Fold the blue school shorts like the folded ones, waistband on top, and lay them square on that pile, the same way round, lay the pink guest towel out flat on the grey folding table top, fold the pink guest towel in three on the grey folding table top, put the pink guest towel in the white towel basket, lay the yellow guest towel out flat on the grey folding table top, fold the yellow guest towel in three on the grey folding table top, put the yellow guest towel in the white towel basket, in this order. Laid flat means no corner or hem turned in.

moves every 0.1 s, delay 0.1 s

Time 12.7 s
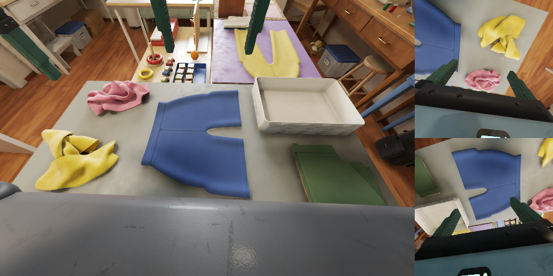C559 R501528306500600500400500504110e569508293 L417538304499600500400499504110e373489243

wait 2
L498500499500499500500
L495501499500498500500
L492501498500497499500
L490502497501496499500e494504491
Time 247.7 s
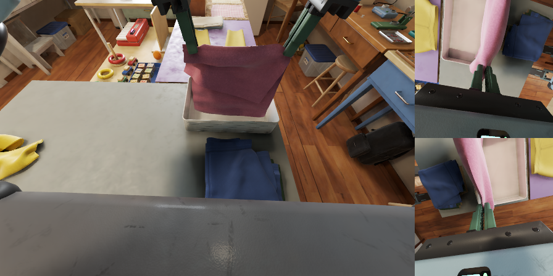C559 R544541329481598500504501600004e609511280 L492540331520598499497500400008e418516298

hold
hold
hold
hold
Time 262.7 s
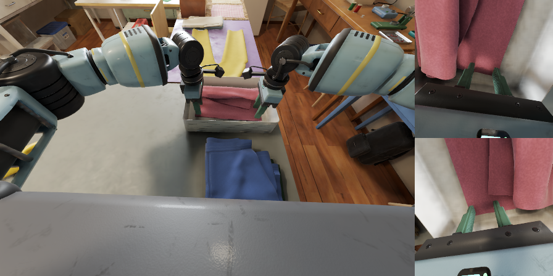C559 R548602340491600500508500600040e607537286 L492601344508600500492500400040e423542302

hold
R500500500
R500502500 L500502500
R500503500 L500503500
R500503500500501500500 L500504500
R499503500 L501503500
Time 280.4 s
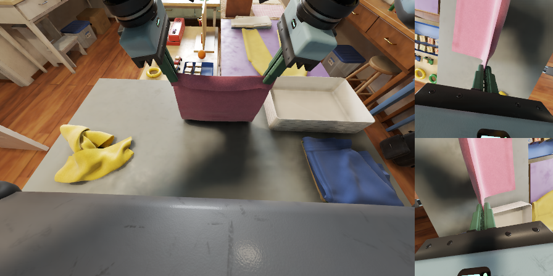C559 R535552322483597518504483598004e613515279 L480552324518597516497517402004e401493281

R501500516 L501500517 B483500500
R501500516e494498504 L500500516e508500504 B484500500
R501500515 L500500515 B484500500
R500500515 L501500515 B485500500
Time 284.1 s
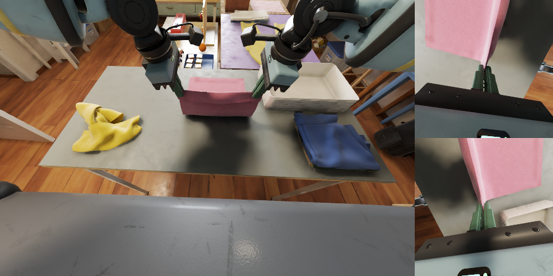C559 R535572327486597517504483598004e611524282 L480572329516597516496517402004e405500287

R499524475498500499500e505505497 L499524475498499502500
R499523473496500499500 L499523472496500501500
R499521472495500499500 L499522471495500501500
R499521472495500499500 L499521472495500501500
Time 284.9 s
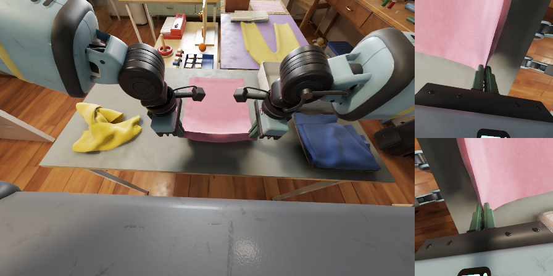C559 R535591305489599507503493600004e615531280 L479592307511599506496507400004e406502288

R500520491496500499500 L499519492496500501500e515497504
R499521495496500499500 L499519495496500502500e509506507
R499519498496500499500 L500517497496500502500e504514509
R500512499497500499500 L500511499e500512506
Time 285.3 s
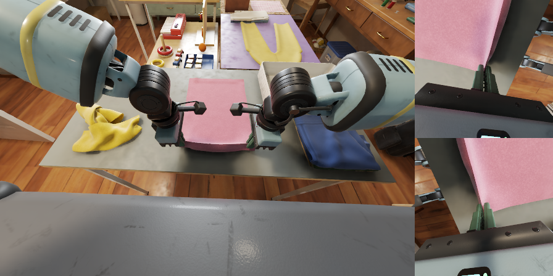C559 R534600302490600501503499600004e614535281 L479600304509600501496501400004e413499290

Le498505502
hold
hold
R500501503499500500500 L500501502498500500500
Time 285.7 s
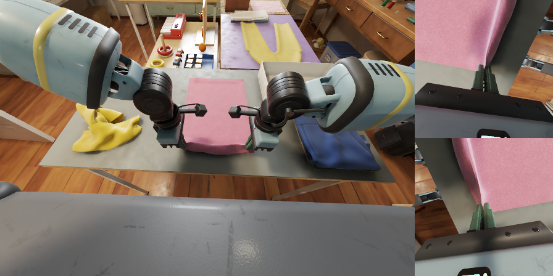C559 R534602302491600500504500600004e614537282 L479601304509600500496500400004e413502291

R500501505498500500500 L500501504
R500501507 L500502506498500500500
R500501507 L500502507
R500502506501500500500 L500502507501500500500
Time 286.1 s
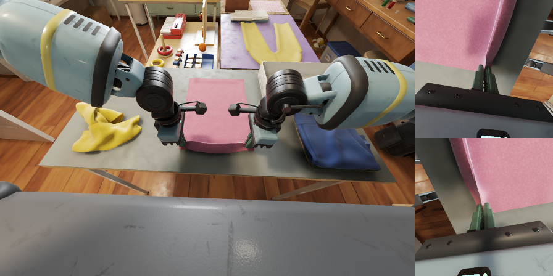C559 R535602304491600499504502600004e613537282 L479602305509600497496498400004e413503292

R500502505 L500503504502500500500e498505502
R501501502501500500500 L500502502e496504501
R500501501 Le498504501
hold
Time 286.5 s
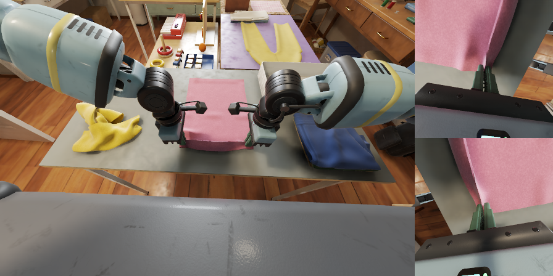C559 R535603305491600500504500600004e613537282 L479603307509600499496499400004e412505293

R500500500
hold
R500501500 L500501500
R500502500 L501502500
R500502500 L501503500
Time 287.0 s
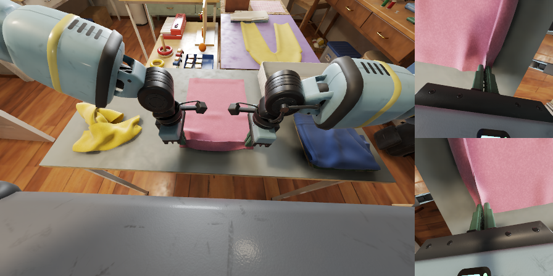C559 R535604306491600500504500600004e613538282 L479603307509600499496500400004e412506293

R500502500 L500503500
R500502500 L500502500
R500503500 L500502500
R500503500 L500502500
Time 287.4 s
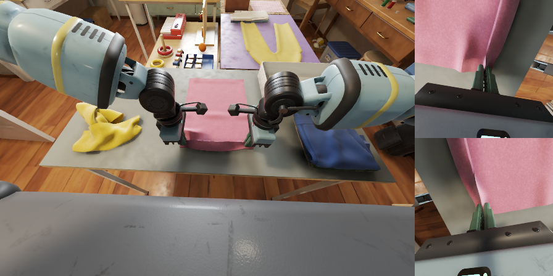C559 R535604306491600500504500600004e613538282 L480604307509600499496500400004e413506293

R500503500 L500503500
hold
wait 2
R500502497500500500539 L500502497500500500539
R499502494 L500502493
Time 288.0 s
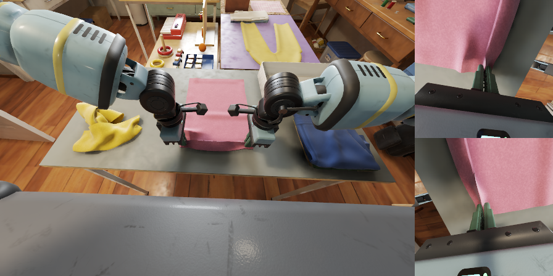C559 R535605306491600501504500600004e613538283 L480604308509600499496500400004e413507294

R499502491 L500502490
R500502490 L500502490
R500502490 L499502491
R500502490 L499502490
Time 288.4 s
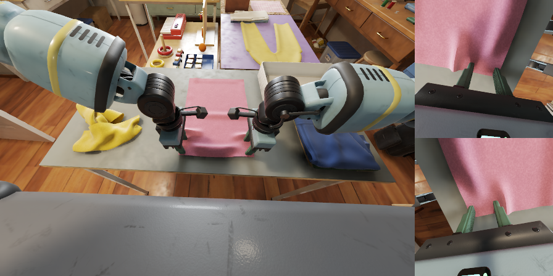C559 R534605302491600501504499600042e613539282 L480604304509600500496500400043e414505293

R500502489 L499502489
R500502489 L499502489
R500502489 L499502489
R500503489 L499502489
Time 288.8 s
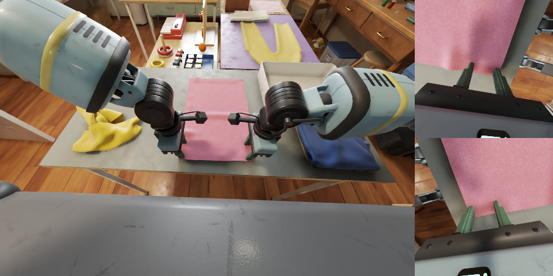C559 R534605298491600501504499600042e614539281 L479604300509600500496501400043e422495290

R500503492 L500501491
R500502495 L500502495
hold
hold
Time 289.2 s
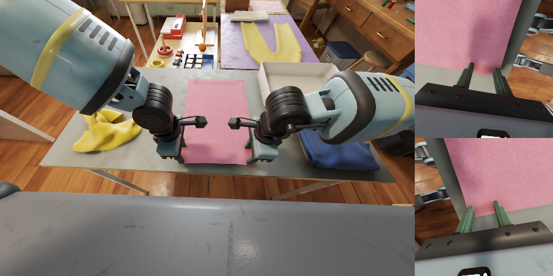C559 R534605295491600501504499600042e614539281 L479605297509600500496501400043e428490288

hold
R501493500 L499492499e500492494
R501483500 L498482500499499500500e488491491
R500477502499500500500 L499476502e476497493
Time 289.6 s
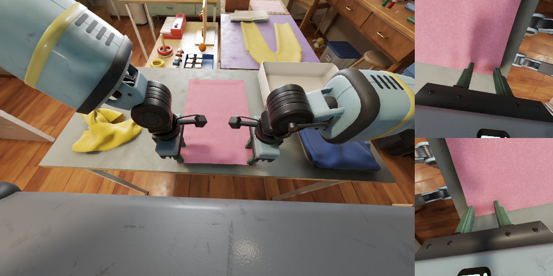C559 R534603295491600501504500600043e614538281 L479602297508600500496500400043e428488286

R500476505 L500477504e472504497
R500478511 L500479511e474508500
R501481518 L501482518e477513503
R501484525 L501485525e480518506
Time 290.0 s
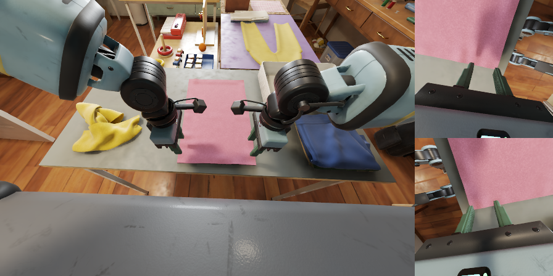C559 R534593298491600500504500600043e615533281 L479592300509600499497500400043e417489285

R501487529 L501488530e483523509
R501491530 L501492531e486526511
R501494528 L501496528e493520509
R500497517 L501498517e498511505
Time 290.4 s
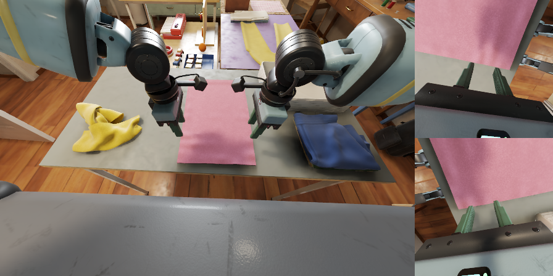C559 R535588311491600500504501600043e612531282 L479587313509600499497499400043e410498288

R500499506 L501499506e500504502
Le500499500
hold
L500501500501501500500
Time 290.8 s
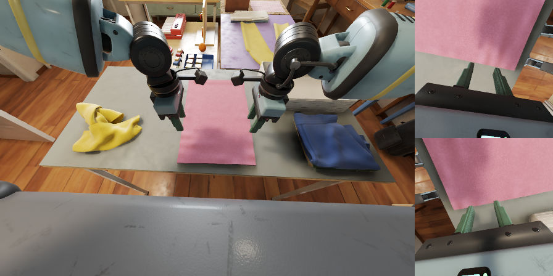C559 R535587314491600500504501600043e611531283 L480587316509600499497499400043e410501290

L500501500501504500500
R501501501 L500500500501508500500
L499500500501511500500
R500501501 L499500501501512500500
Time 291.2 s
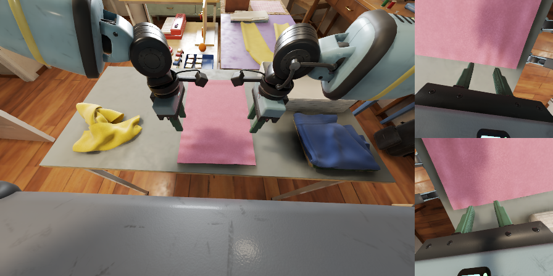C559 R535588314491600500504501600043e611531283 L480587316509600500488501401043e409502290

L500500501502512501500
R500501501 L500500501502512501500
L500500501502513500500
R500502501 L500501501502513500500
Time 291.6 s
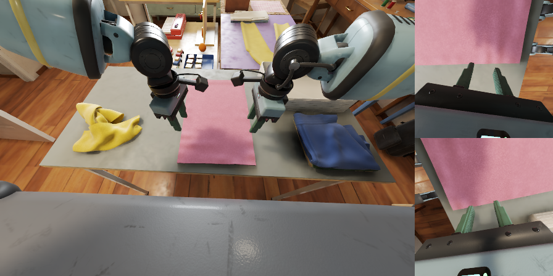C559 R535588314491600500504501600043e611531283 L479587316508600500470502405043e409503290

L500501501501514501500e495511503
L500501501501515501500
R501501501 L499501501502515500500
R501501501 L500500501502515500500
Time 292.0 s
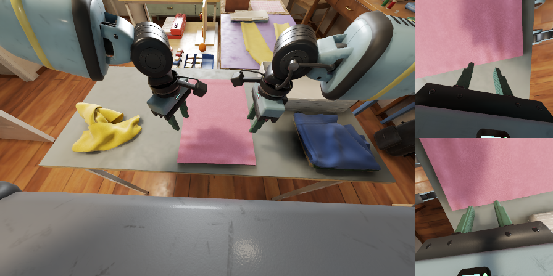C559 R535588314491600500504501600043e611531283 L479587316507600501450504413043e407506291

R500502501 L500500501502515501500
R500502501 L500501501502516501500
R500502501 L500501501502517500500
R500502501 L499501501502517500500
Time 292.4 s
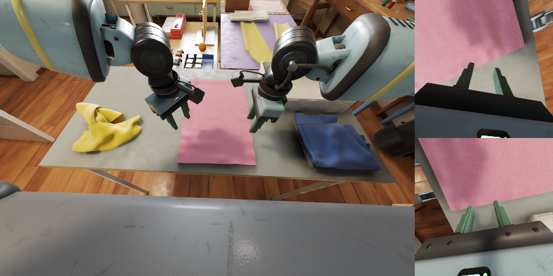C559 R535589315491600500504501600043e611531283 L479588317506600502431506428043e407508292

R500502501 L499501501503516501500
R501502501501501500500 L500501501503517501500
R501502501 L501501501502518500500e500500500
R501502501 L500501501501518500500
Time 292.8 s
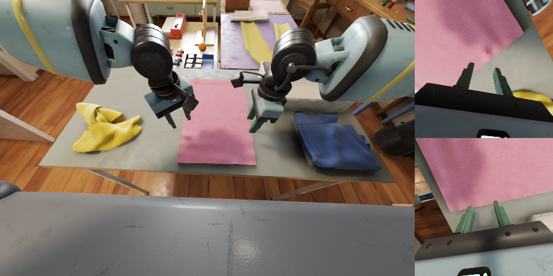C559 R535590315491600501504500600043e611532283 L479588317506600504415507448043e406510292

R500502501 L500501502501518500500
R500502502 L500502502502518500500
L500503501502518500500
R501502501 L500503501501518501500
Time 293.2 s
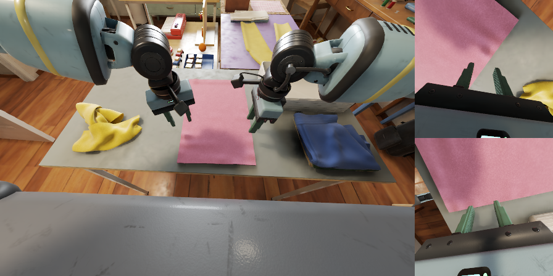C559 R535591316491600501504500600043e611532283 L479589318507600504404508474043e406511292

R501502501 L500502501501519501500
R501502501 L501503501501519500500e500503501
R500502501 L500503501501519500500
R500503501 L500503501501519500500
